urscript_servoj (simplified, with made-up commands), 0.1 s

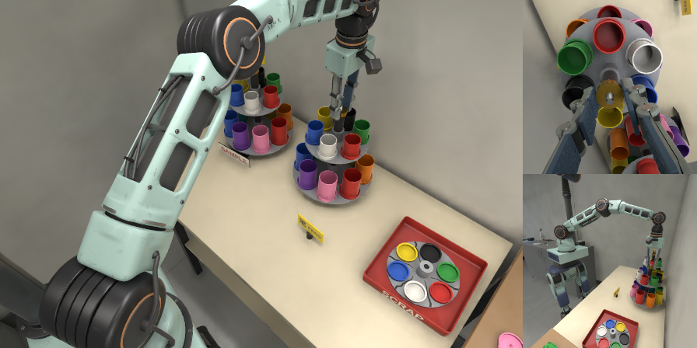R joints -31 59 -26 51 23 75 93, 652 225 286, 0 0 -100, -99 -12 0, 31. Torso joints 445. Base. Camera 114 -249 905, 33 53 -78, 81 -58 -6
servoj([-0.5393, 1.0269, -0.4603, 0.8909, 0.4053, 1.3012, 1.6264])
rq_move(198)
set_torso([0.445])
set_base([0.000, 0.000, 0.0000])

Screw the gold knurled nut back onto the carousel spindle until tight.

servoj([-0.5730, 1.0447, -0.5475, 0.8838, 0.4770, 1.3170, 2.1227])
rq_move(222)
set_base([0.000, 0.000, -0.0001])
